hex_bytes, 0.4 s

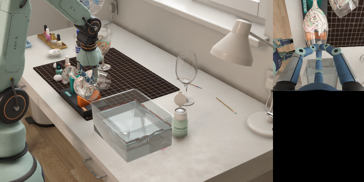R -199 733 1519, -5 97 23, 100 4 3, 5, tips 0 -9 148, 9 6 148, -10 7 148. Base. Camera 878, -1 46 89, 100 3 0

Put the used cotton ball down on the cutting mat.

7AC7B87F5800800800FFF800800800800800800800800800800800800
